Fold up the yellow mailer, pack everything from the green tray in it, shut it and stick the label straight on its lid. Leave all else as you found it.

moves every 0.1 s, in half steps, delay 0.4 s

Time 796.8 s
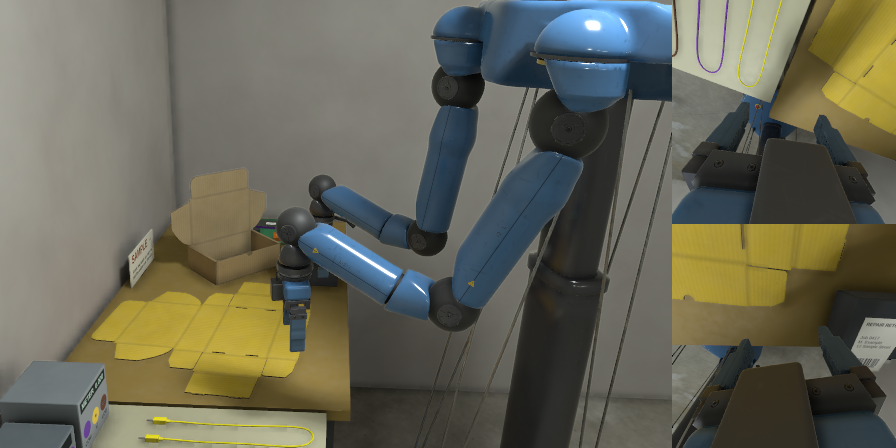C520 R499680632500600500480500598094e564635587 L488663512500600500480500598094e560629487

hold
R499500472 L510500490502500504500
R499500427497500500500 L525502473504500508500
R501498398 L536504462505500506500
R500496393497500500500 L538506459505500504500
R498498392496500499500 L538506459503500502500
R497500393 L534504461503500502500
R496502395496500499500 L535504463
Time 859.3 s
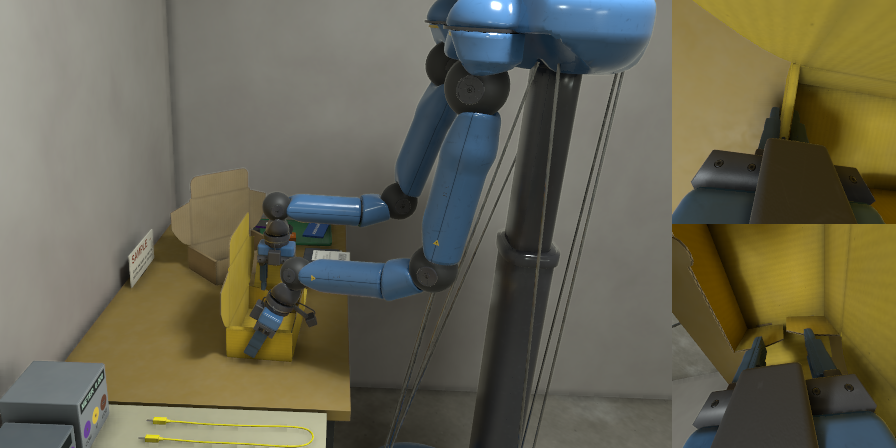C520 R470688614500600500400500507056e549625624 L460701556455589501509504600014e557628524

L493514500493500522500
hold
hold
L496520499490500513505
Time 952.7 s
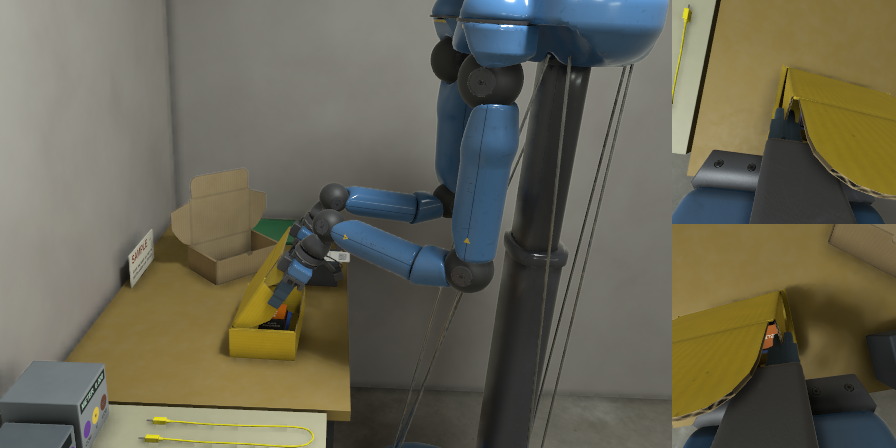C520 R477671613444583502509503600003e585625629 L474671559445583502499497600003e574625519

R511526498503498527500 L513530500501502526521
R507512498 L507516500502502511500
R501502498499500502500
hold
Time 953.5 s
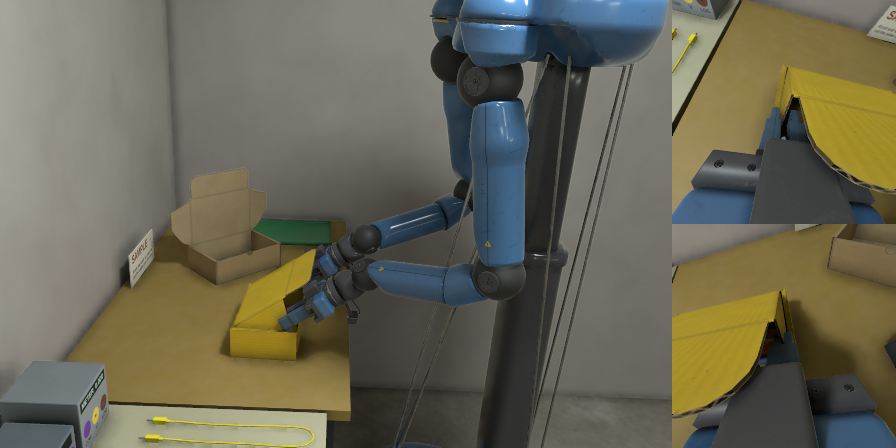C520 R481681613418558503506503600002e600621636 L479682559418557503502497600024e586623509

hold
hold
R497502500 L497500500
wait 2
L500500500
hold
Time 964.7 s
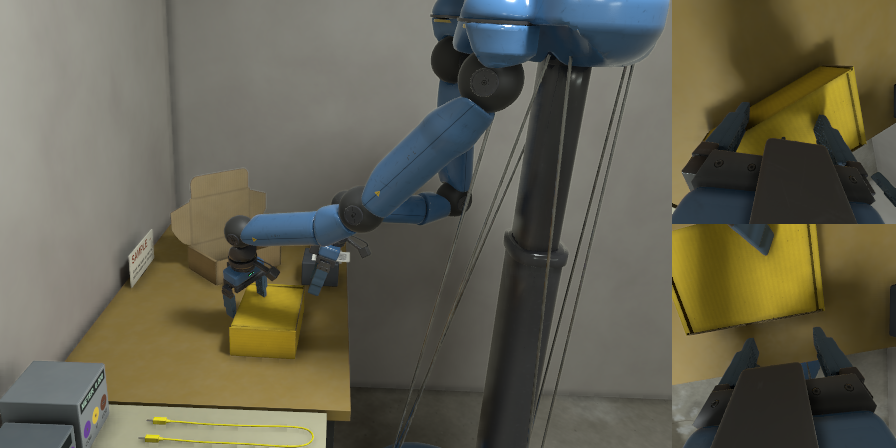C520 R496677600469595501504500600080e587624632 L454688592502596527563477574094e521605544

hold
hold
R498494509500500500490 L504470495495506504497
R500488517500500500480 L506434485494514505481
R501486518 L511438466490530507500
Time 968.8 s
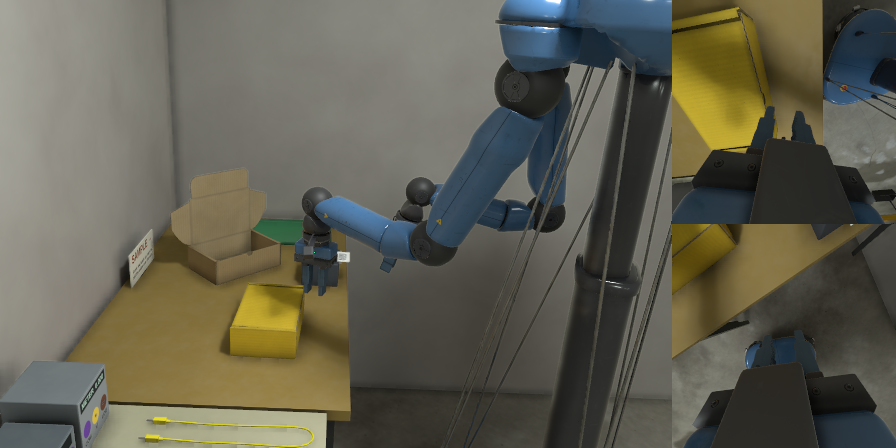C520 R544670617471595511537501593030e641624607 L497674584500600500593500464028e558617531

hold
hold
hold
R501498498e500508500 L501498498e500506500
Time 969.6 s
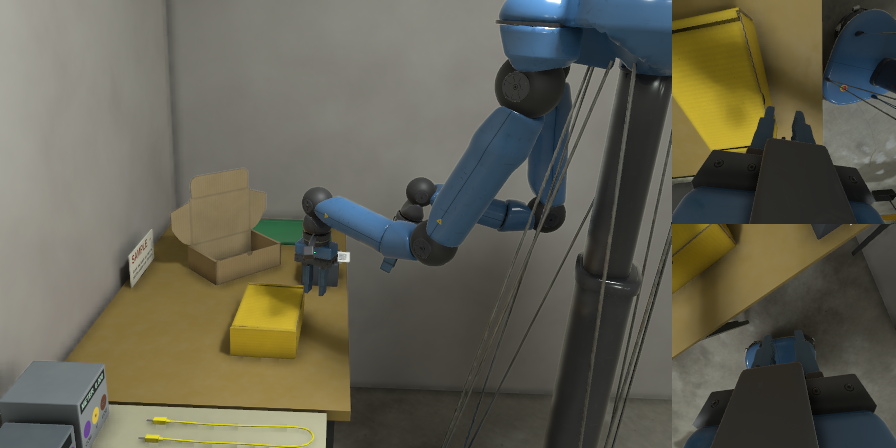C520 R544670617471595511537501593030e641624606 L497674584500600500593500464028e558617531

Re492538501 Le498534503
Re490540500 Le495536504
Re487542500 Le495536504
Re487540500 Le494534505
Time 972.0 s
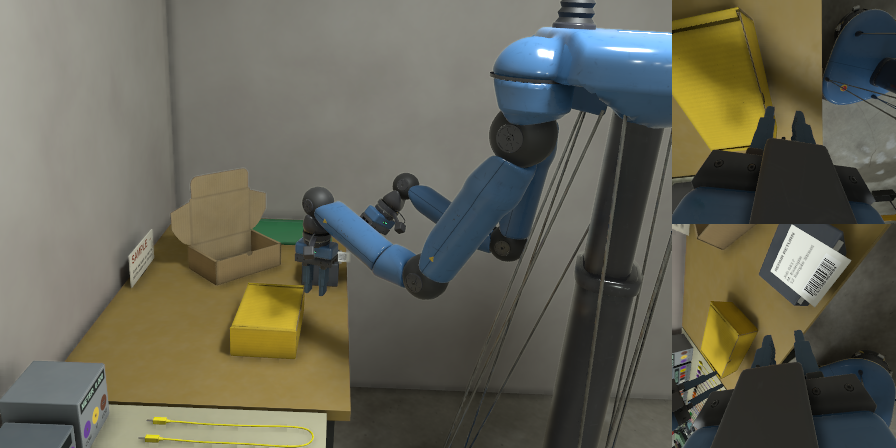C520 R524671651440580494561551560030e621646610 L497674584500600500593500464028e556637533

R527500535473532527500
R528502519473530527500
R524510508476526529500
R502530501483518532500
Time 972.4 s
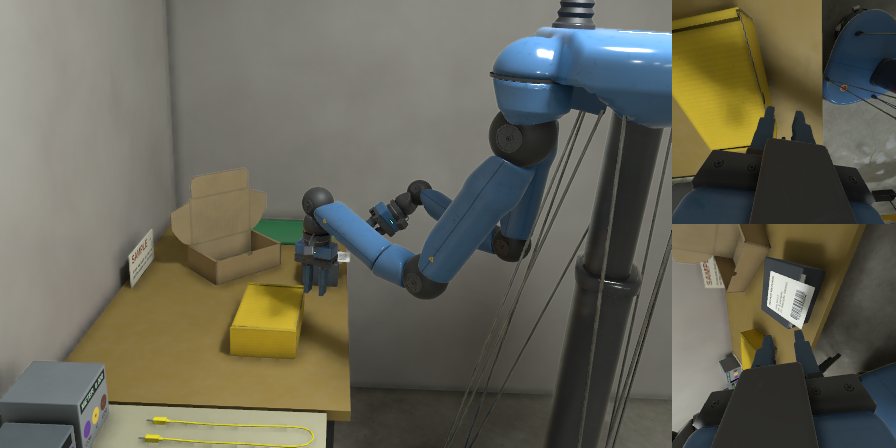C520 R527671665424564495560574530030e624646610 L497674584500600500593500464028e556637533

R482544501492510531500
R484534501497504520500
hold
R500500500
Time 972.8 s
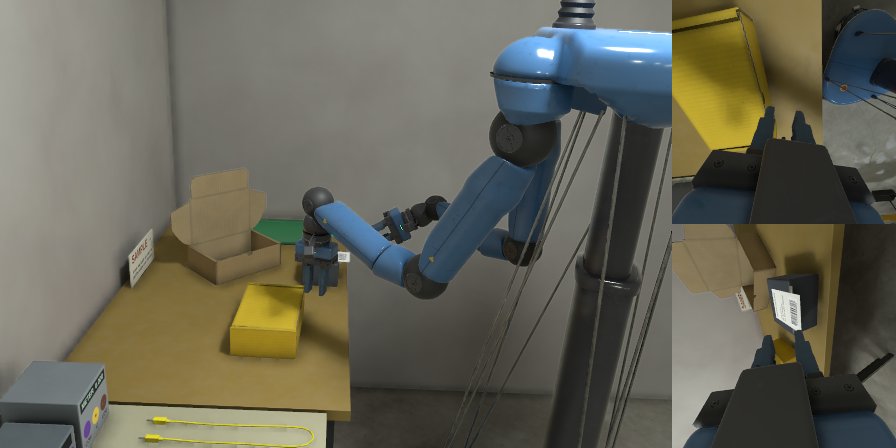C520 R532673669411545501545589502030e629646603 L497674584500600500593500464028e556637533

hold
hold
hold
R477524508
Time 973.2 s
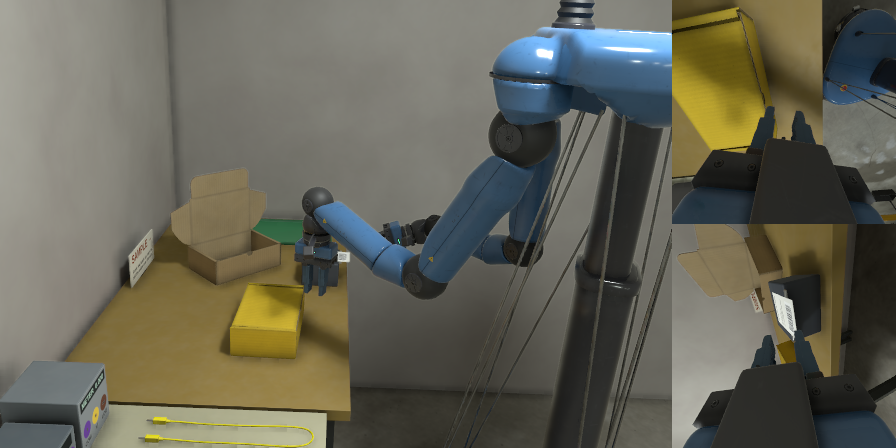C520 R529678670406534503534594499030e629646603 L497674584500600500593500464028e556637533

R454544515500502500500
R450534513
R459516505
R473504500
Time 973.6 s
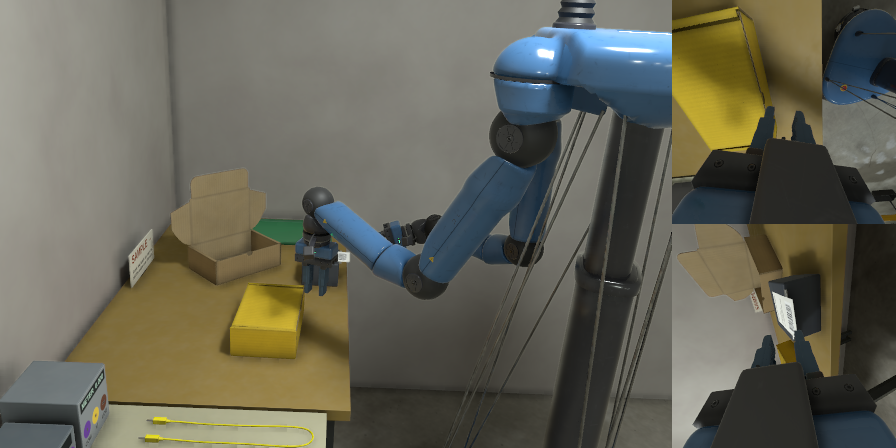C520 R529679669406534503534594499030e629646603 L497674584500600500593500464028e556637533

R483500500
R493500500
hold
hold
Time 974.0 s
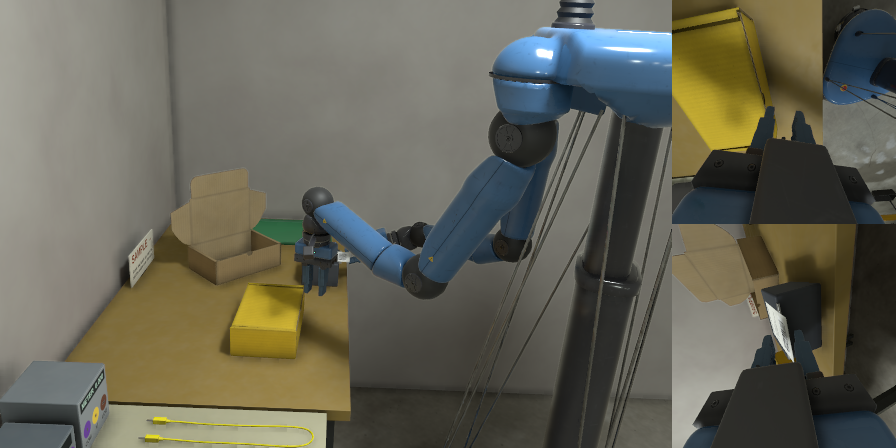C520 R518685672406534503534594499030e624646610 L497674584500600500593500464028e556637533

R500498500500500500470
hold
hold
R500500500
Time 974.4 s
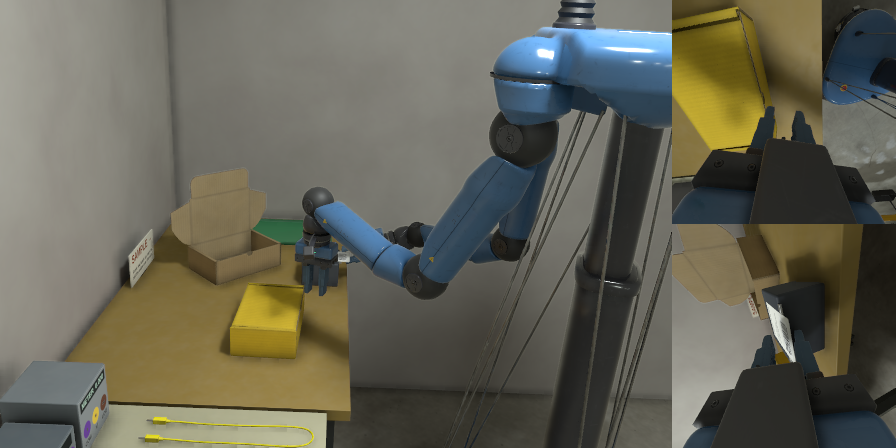C520 R517685671406534503534594499030e623646611 L497674584500600500593500464028e556637533

hold
hold
hold
hold
hold
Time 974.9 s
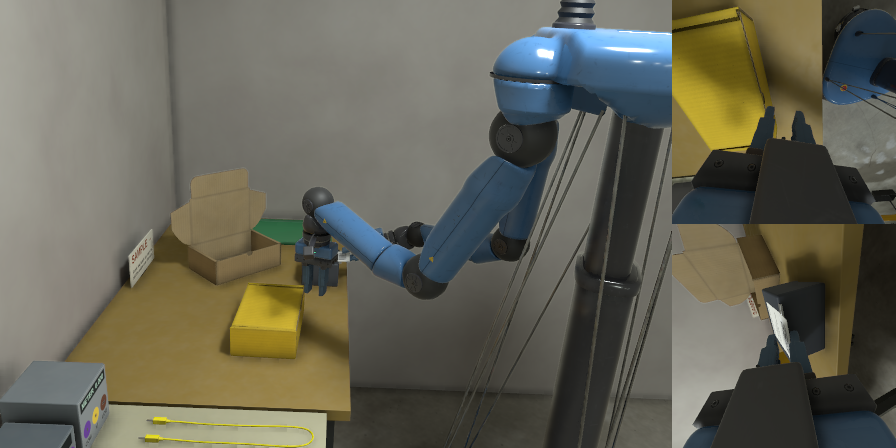C520 R517685671406534503534594499012e623646611 L497674584500600500593500464028e556637533

hold
R503498500
R507492500
R513482500
R521472498
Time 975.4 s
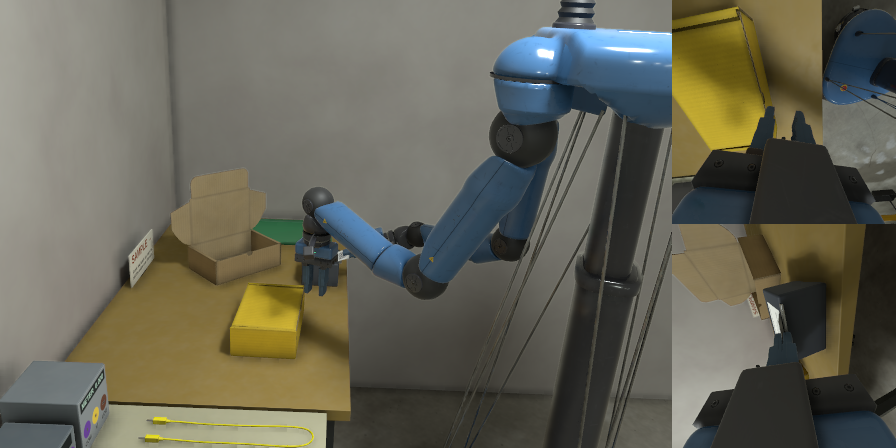C520 R517685672406534503534594499000e623646611 L497674584500600500593500464028e556637533

R538450496
R554430495
R557420497
R551422498
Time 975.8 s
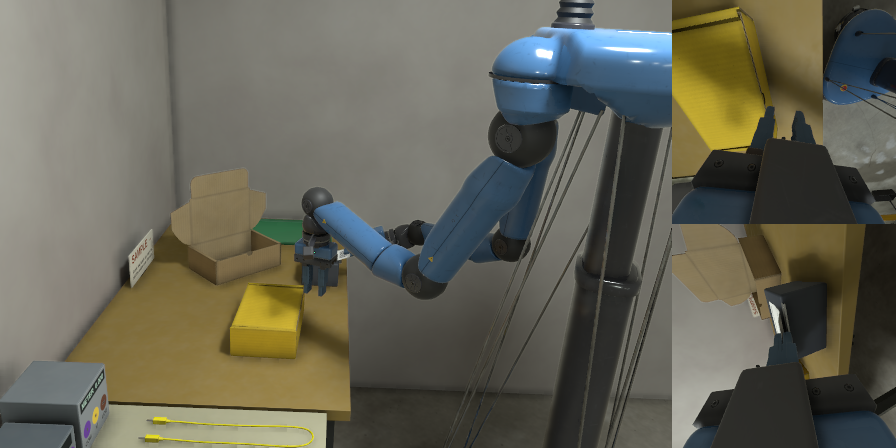C520 R518683672406534503534594499000e624646610 L497674584500600500593500464028e556637533

R531450498
hold
hold
hold
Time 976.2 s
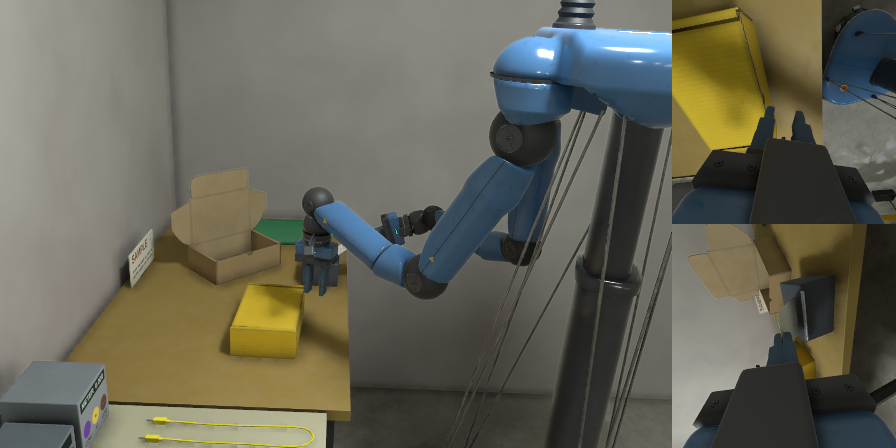C520 R528669671406534503534594499000e629646603 L497674584500600500593500464028e556637533

hold
hold
R459500482500500487500 L486498489500496500500
R420502463500500473500 L470500480500492500500
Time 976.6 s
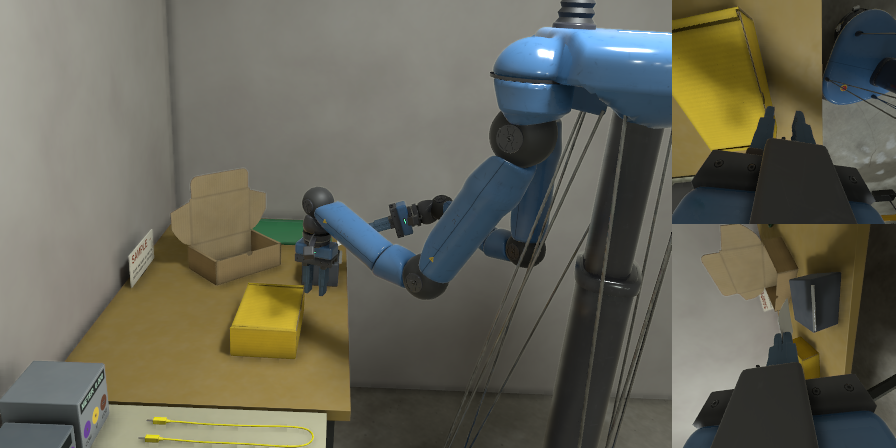C520 R532663671406534503534594499000e630646601 L497674584500600500593500464028e556637533

R409502448500500470500 L461500479500490500500
R418504436497500470500 L460500477500490500500
R434502421497500473500 L461500476500490500500
R452498410500500477500 L464500478500490500500
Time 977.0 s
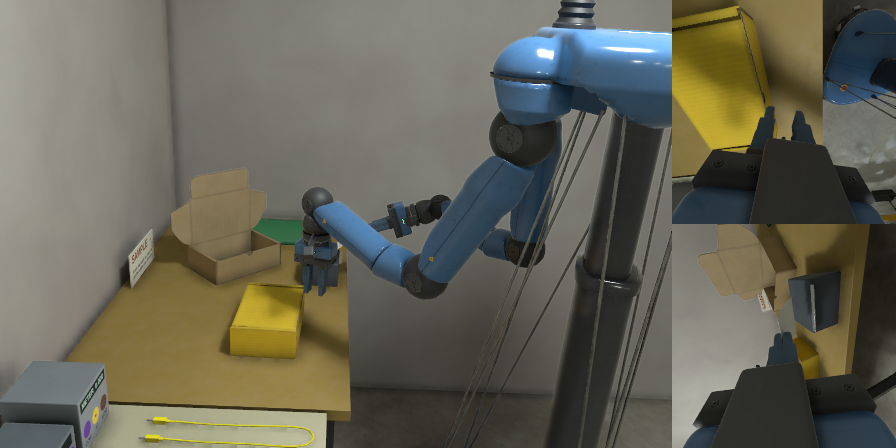C520 R529663669408538503538593498000e629646602 L496674583500600500594500465028e555637533

R463496403500500483500 L466498479500490500500
R464498401500500487500 L465498477499490502500
R461498401 L464498478499490502500
R458498402498498499500 L462500477500492500500
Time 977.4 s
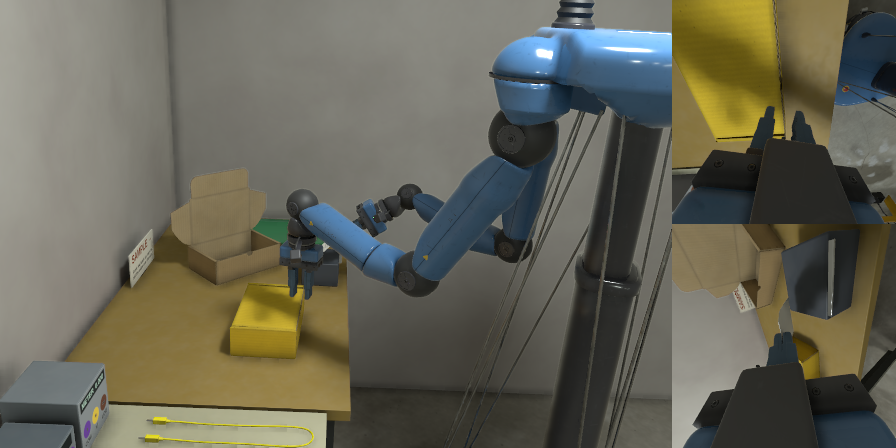C520 R511664655418558503558582498000e624646609 L488674578501600500596500472028e551635533

R450496406498498503500 L462500477500492500500
R441494411500500510500 L463500480500490500500
R437494413501500516500 L464500478500490500500
R434492414501498518500 L464498478500490500500
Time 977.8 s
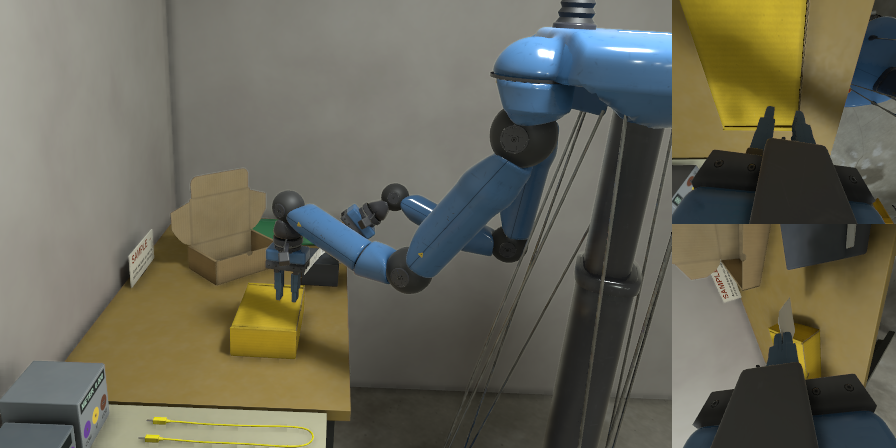C520 R503664633424565504565576498000e621646609 L480674573500600500598500480028e546633532

R434492414500498523500 L464498478499490502500
R438498416500500527500 L464500478499490502500
R448514422501500533500 L464500478500490500500
R462526430501500533500 L466498479500492500500
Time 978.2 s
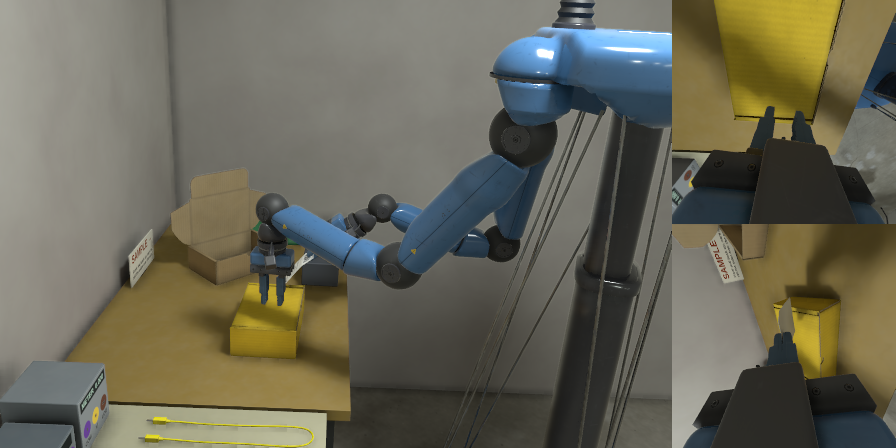C520 R490663613420560503560580498000e615646608 L471674568501600500599499487028e540630531

R482522457502498521500 L480498487
R498508486 L494498495502498501500
R502500501499500502500
hold
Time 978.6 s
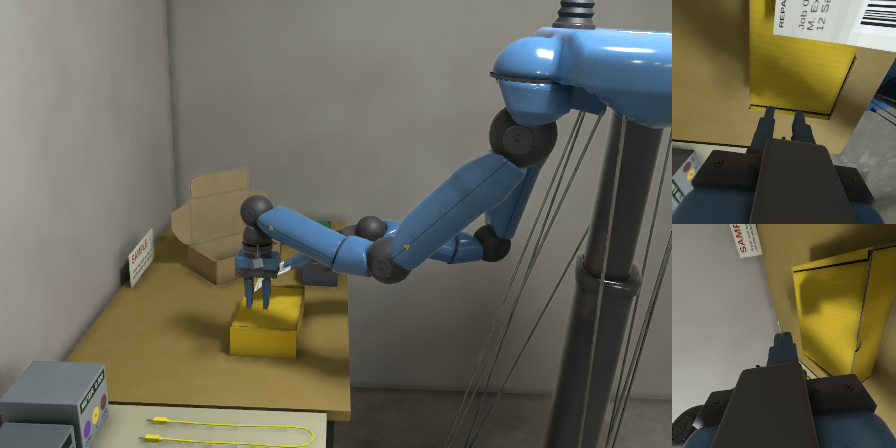C520 R477663594410543504543590498000e608645604 L463674563501600500600499495028e535627530

hold
hold
hold
R502522497
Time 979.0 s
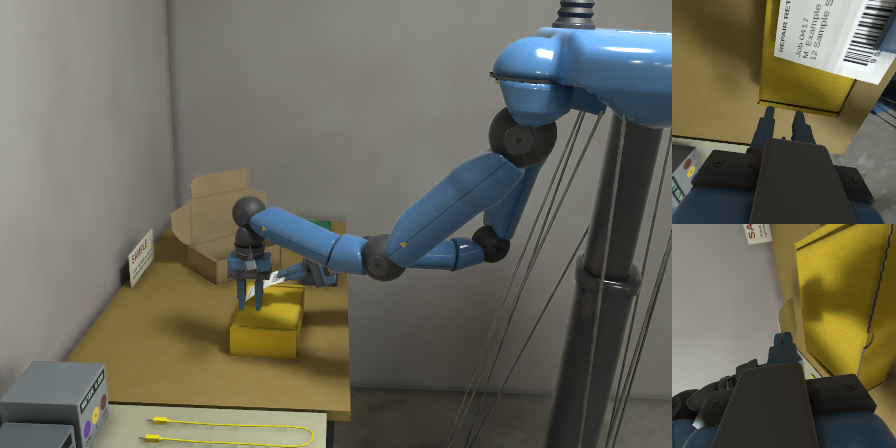C520 R474666588406534503534594499000e608644603 L460674561500600500600500497028e533625530

R504540495
R504538498
R503526500
R506522499
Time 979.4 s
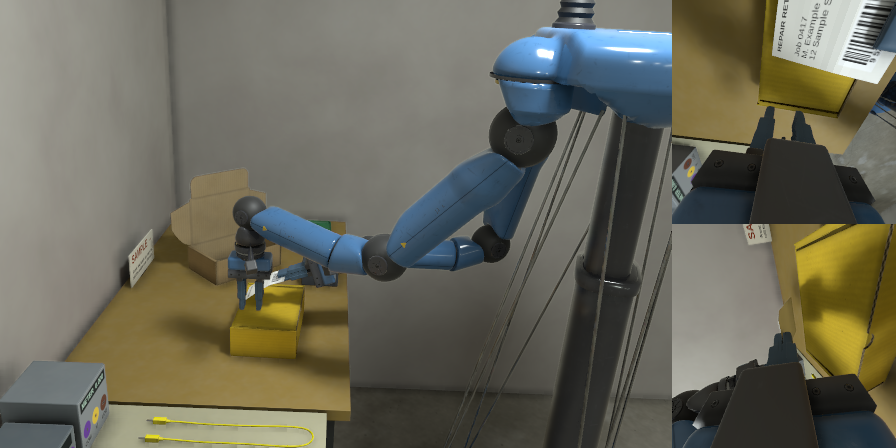C520 R474666588406534503534594499000e608644603 L460674561500600500600500497028e533625530

R508522499 L501500506
R513526500 L505504536
R516530499 L510508570
R514530501 L511512586
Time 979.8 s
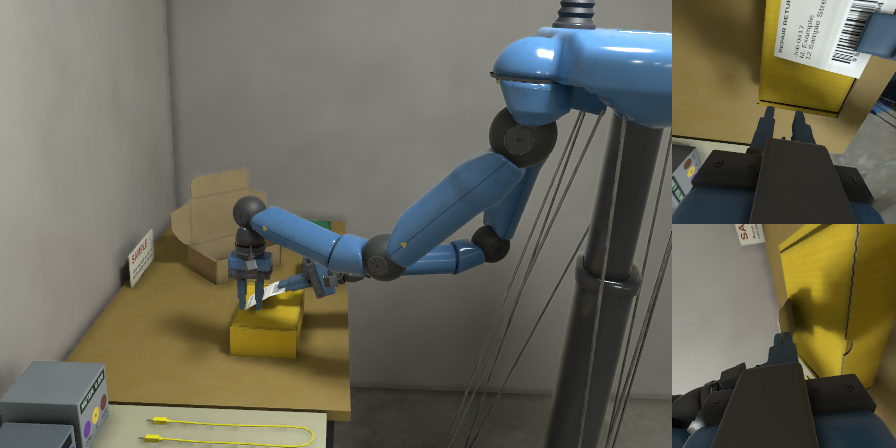C520 R475674588406534503534594499000e608644603 L460674561500600500600500497028e533625530

R509524502 L511516586
R504514501 L509534569
L506552549500500500500
L504550525
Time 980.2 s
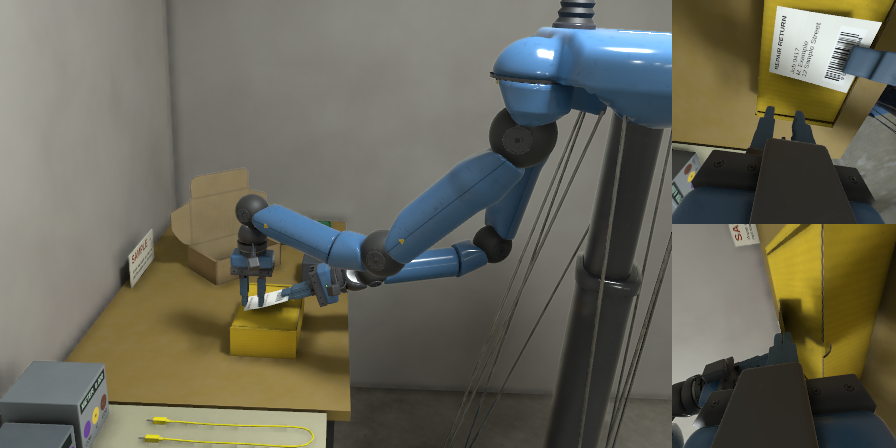C520 R477680587406534503534594499000e609645603 L461675569500600500600500497028e533624534

R501498498500498500515 L501534508
L500518500
hold
hold
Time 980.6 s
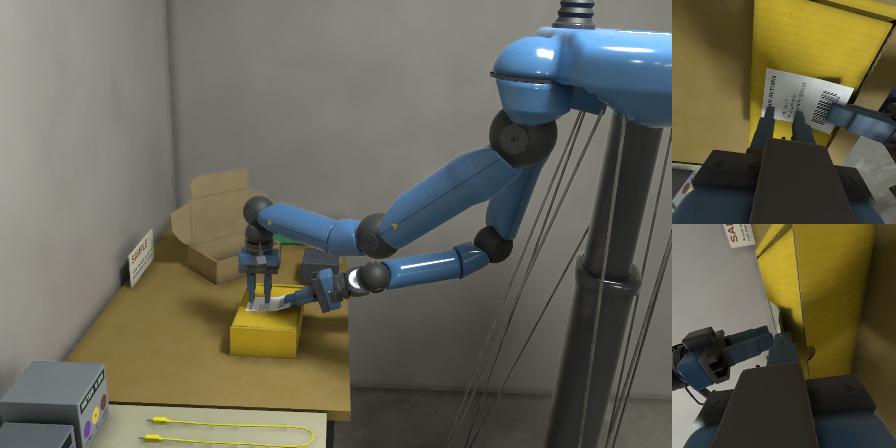C520 R479683588406534503534594499000e610645603 L463684585501600500600499497028e530617543

hold
R504502498500500500500
L501512498500500500500
hold
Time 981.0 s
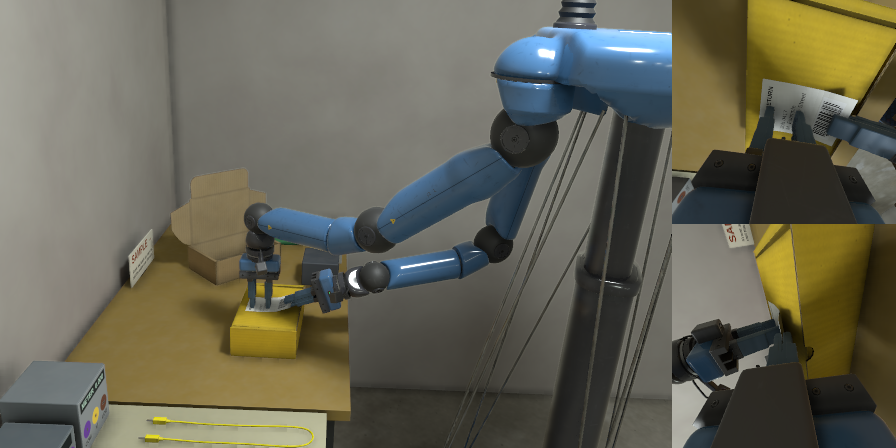C520 R479683588406535503535594499001e609645603 L463686586501600500600499497028e529616543

hold
R522498501
R548494503500500500508 L501508498
R562490521 L501496498
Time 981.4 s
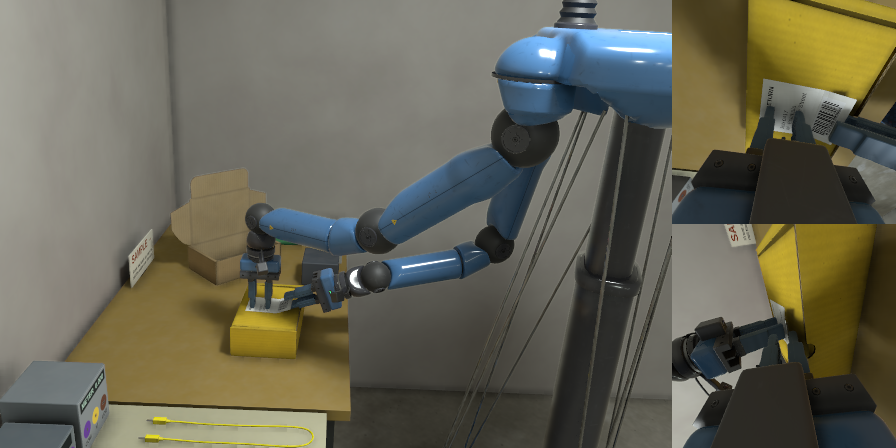C520 R479682587406534503534594499015e610645603 L463686586499600500600501497028e530617543

R561488543500500500530 L508482499
R546484562 L545480496
R531482573500500500540 L579492494
R522482578500500500540 L561516495
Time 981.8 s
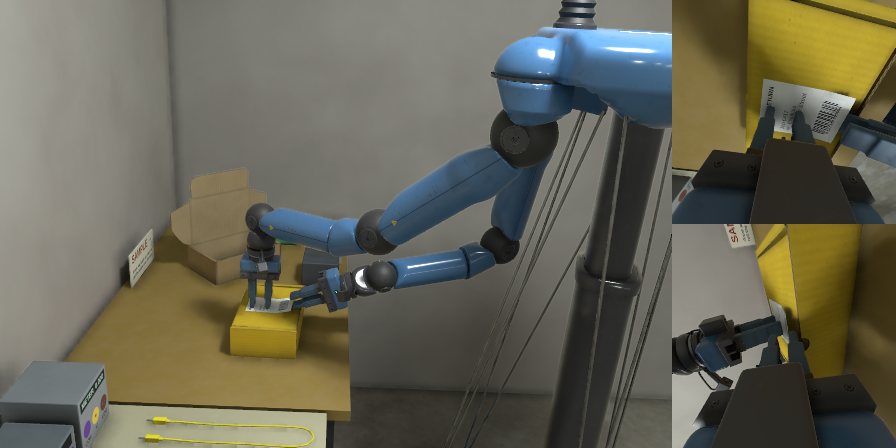C520 R486682588406534503534594499015e620646606 L463686586499600500600501497028e530617543

R516482579500500500540 L522530497
R512484581500500500537 L503524500
R508486576
R504492545
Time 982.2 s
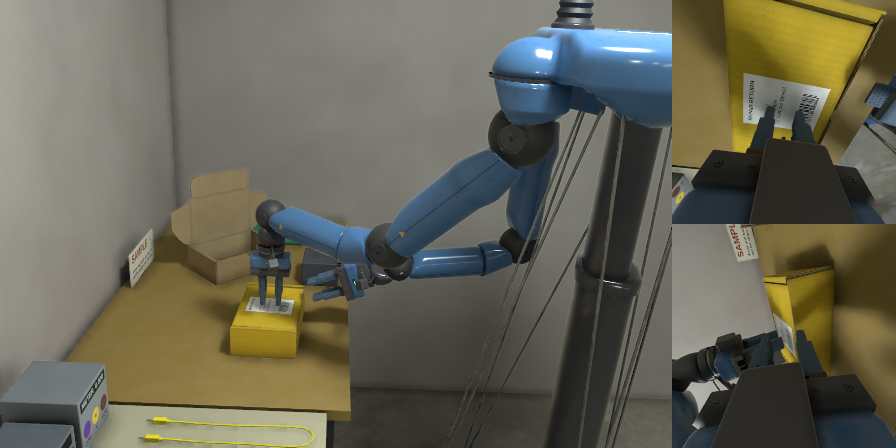C520 R495679600406535503535594499042e628646608 L472683585500600500600500497028e538625540

R501498516
hold
hold
hold
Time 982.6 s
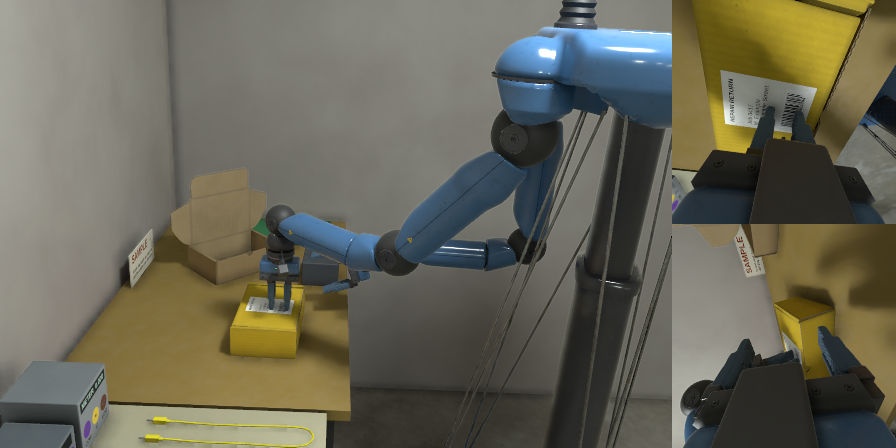C520 R498675617406534502534594499094e632646606 L475686585499600500600501497027e541627539

hold
R494502501
R494504501
hold
hold
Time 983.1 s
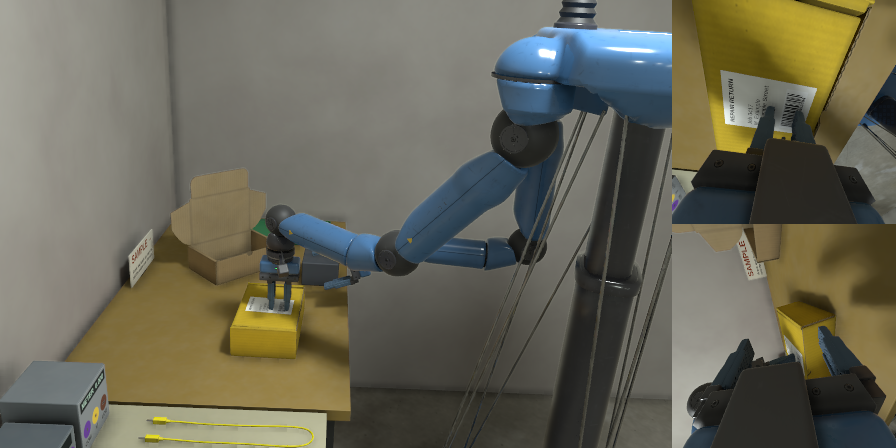C520 R498675619406534503534594499094e632646606 L475686585499600500600501497027e541627539

hold
L496474495500500497507
L492438487500500497536
L484422468
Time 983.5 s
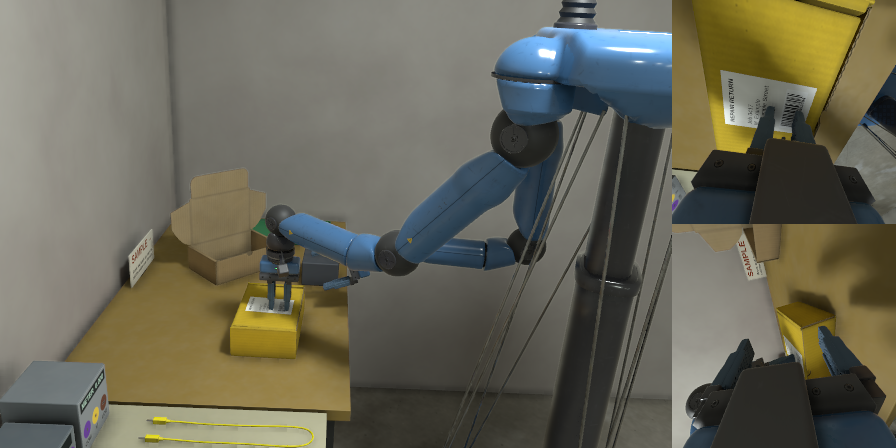C520 R498675619406534503534594499094e632646606 L475686585499600500600501497027e541627539

L478430449500500500540
L475434439500500500540
L476440442500500500540
L483466465500500500531
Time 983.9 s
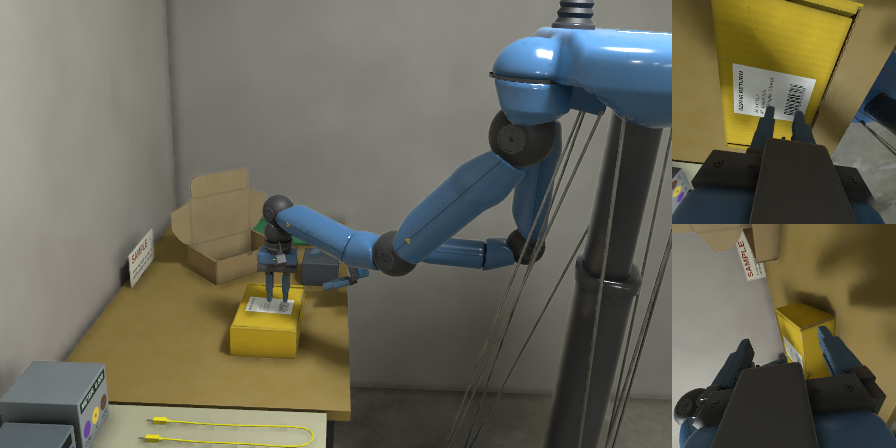C520 R498675620406535503535594499094e632646606 L474678583500600500600500497028e540627539

R499500502 L493490490
L500500500
L502500501
hold
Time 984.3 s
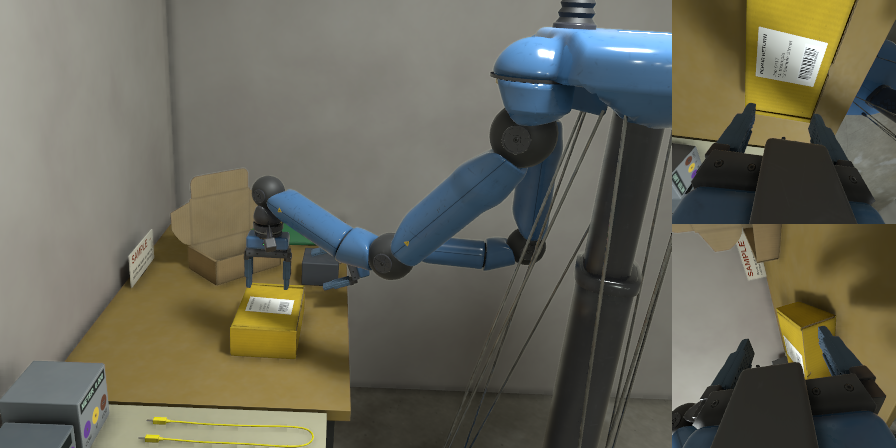C520 R498675619406534503534594499094e632646606 L469664571500600500600500497085e537627534

hold
hold
hold
hold
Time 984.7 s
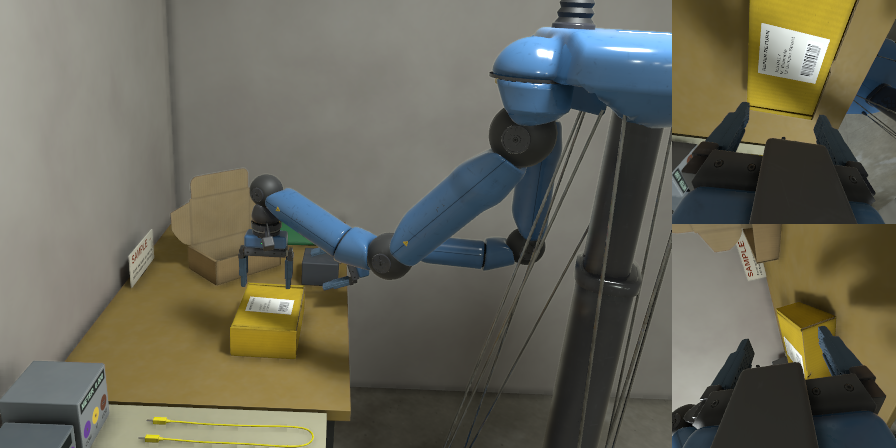C520 R498675620406535503535594499094e632646606 L468664570500600500600500497094e536626534

hold
hold
hold
hold
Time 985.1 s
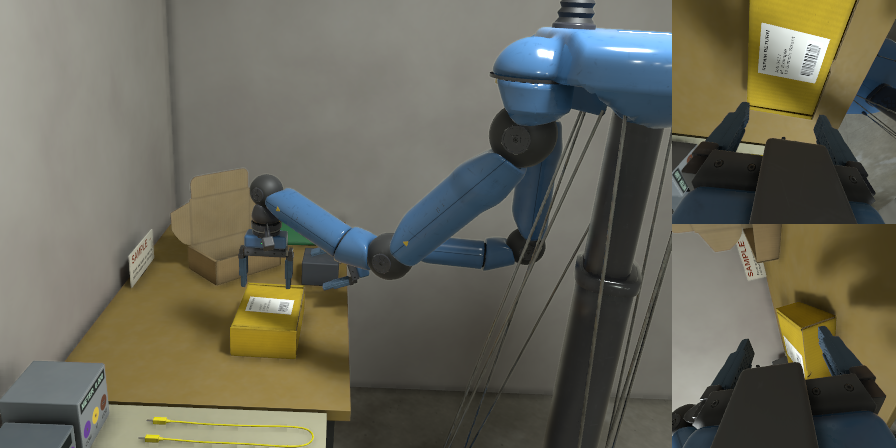C520 R498675620406535503535594499094e632646606 L468664570500600500600500497094e536626534

hold
hold
hold
hold
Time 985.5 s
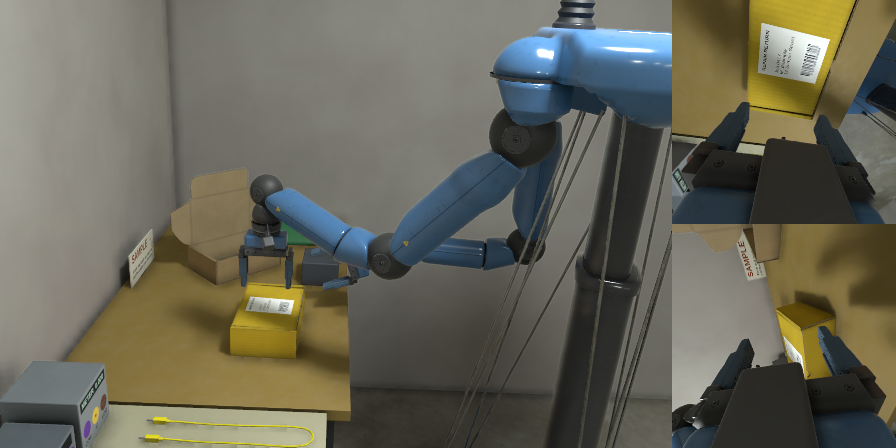C520 R498675620406535503535594499094e632646606 L468664570500600500600500497094e536626534

hold
hold
hold
hold
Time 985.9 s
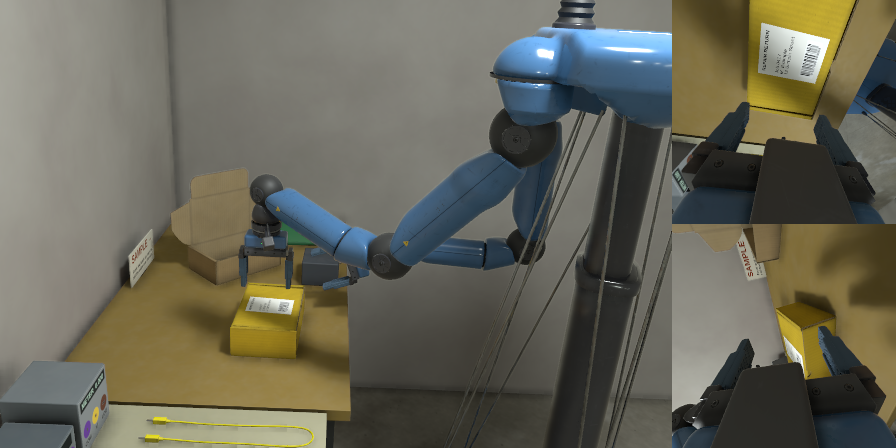C520 R498675620406535503535594499094e632646606 L468664570500600500600500497094e536626534

done
